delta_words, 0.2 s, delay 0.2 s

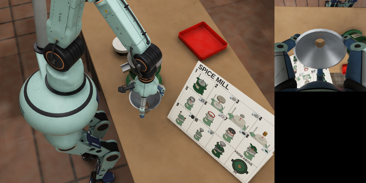R 34 1060 711, 0 100 2, 18 -2 98, 98, tips 0 -63 147, 48 26 146, -47 26 146. Base. Camera 1275, 0 82 58, 100 0 0

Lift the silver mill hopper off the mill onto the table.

R left 1 down 91 near 35 tipnear 1 close 15t500512501i486491500m512490500 B500500500
